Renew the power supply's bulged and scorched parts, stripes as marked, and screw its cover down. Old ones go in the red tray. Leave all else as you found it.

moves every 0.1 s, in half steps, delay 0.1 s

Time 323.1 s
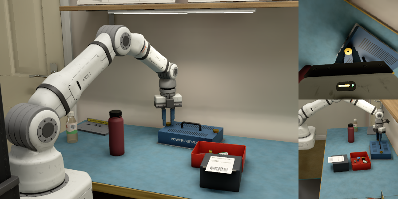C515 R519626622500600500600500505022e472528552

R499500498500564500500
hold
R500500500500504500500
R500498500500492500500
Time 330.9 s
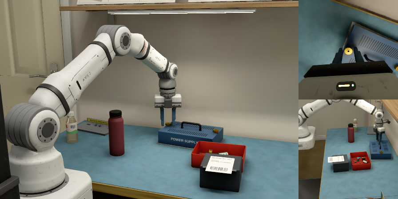C515 R519626622500600500600500508035e472528552

R499500498499396498500
R499498498499396498500
R500498500498396501500
R500500500498396501500
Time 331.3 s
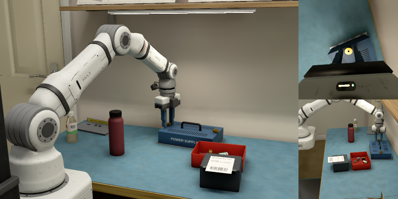C515 R519625622500600500565500576035e472527552

R500502500500396500500
R500498500500396500500
R500498500499396498500
R500500500499396498500
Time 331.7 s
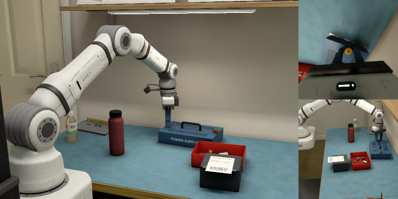C515 R519626622500600500492500600035e472528552

R500498500500396500500
R499500498500396500500
R500500500500396500500
R500498500498398499500
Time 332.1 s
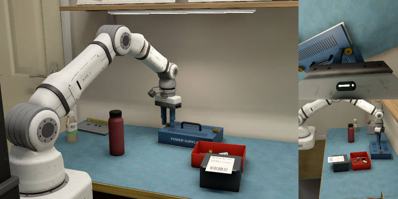C515 R519626622500600500423500564035e472528552

R500500500498398499500
R500500500500396500500
R500500500500396500500
R499498498500396500500
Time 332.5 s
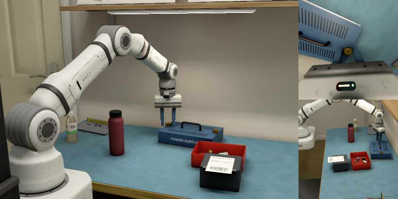C515 R519626622500600500400500492035e472528552

R500498500500396500500
R500498500499396498500
R500500500499396498500
R500500500500404500500
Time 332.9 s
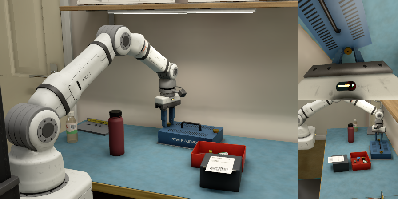C515 R519626622500600500435500424035e472528552

R500500500500440500500
R500500500500478500500
hold
R499500498500500500465
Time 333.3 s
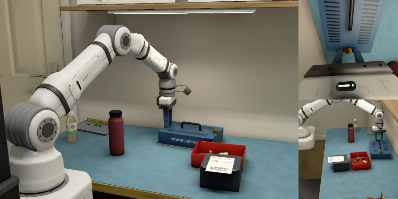C515 R519626622500600500468500405035e472528552

hold
hold
hold
hold
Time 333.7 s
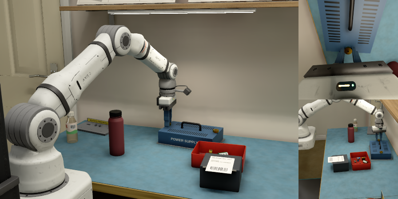C515 R519626622500600500468500405023e472528552

hold
R499498498500544500500
R499498498500586500500
R499498498500602500500
R499498498501602502500
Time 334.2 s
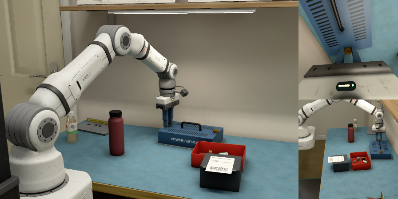C515 R519626622500600500433500426023e472528552

R499500498501602502500
R499500498500604500500
R499500498500604500500
R499500498500602500500
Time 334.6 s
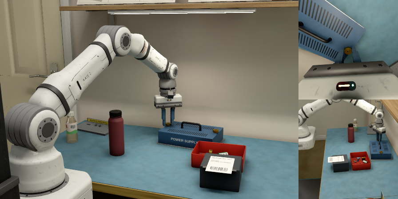C515 R519626623500600500400500494023e472528552

R499500498500602500500
R499500498502604499500
R498500499502604499500
R498500499501602502500
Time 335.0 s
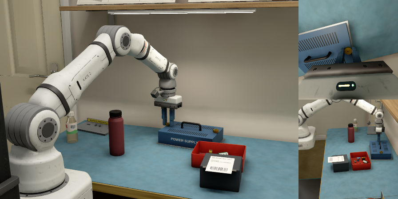C515 R520626622501600500424500565023e472528552

R498500499501602502500
R498500499501604502500
R498500499502604501500
R498500499502602501500
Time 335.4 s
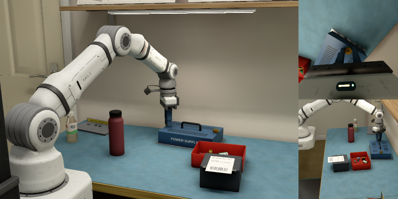C515 R520626622501600499491501600023e472528552

R498500499502602501500
R498500499502604501500
R498500501502604501500
R498500501502602501500
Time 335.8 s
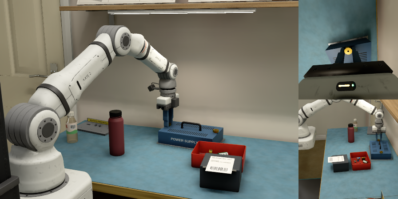C515 R520626622500600499563500577023e472528552

R498500501502602501500
R498500501500596500500
R500500500500560500500
R499500498500522500500
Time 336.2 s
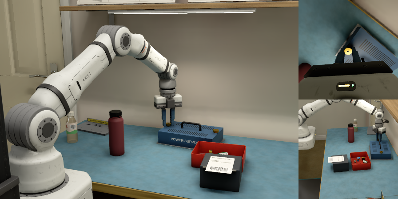C515 R519626622500600499598500518022e472528552

hold
hold
R499500498500524500500
R499500498500544500500
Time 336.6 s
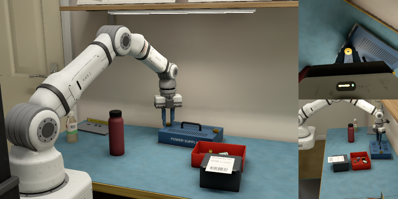C515 R519626622500600500599500512022e472528552

R499500498500532500500
R498500501500512500500
hold
hold
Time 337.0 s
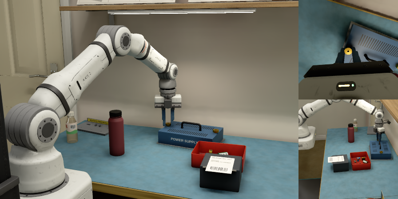C515 R519626622500600500600500494022e472528552

R500500500500504500512
hold
hold
hold
R500492500
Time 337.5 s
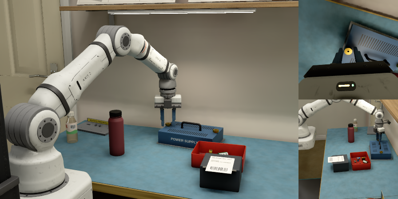C515 R519626622500600500600500493034e472528552

R500480500
R498460499
R497440497
R492430486
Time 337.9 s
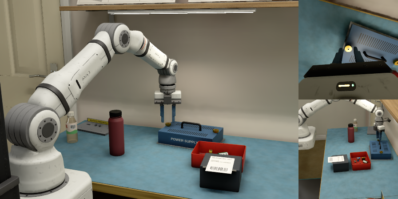C515 R519620622500600500600500493034e471526551

R481432470
R466446450
R452462431
R444474419
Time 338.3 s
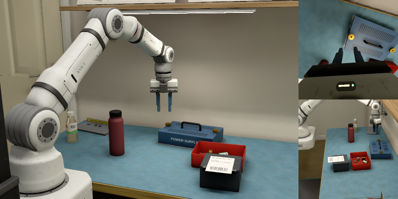C515 R514607614500600500600500493034e466514544

R443480415
R447482420
R451484429
R462486445
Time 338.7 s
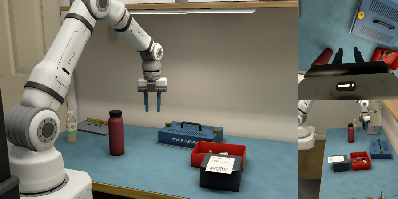C515 R502603596501600500600499493034e457498531

R474492462
R485496479
hold
hold
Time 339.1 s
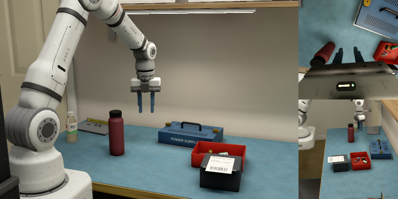C515 R497601589500600500600500493034e453492524

hold
hold
hold
hold
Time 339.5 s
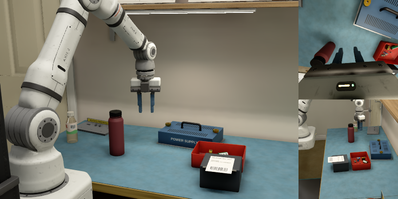C515 R497601589500600500600500493034e453492524

hold
hold
hold
hold
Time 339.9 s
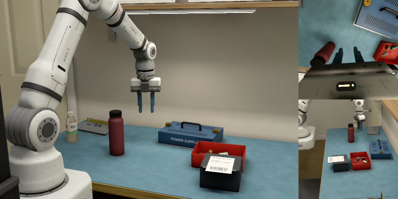C515 R497601589500600500600500493034e453492524

done
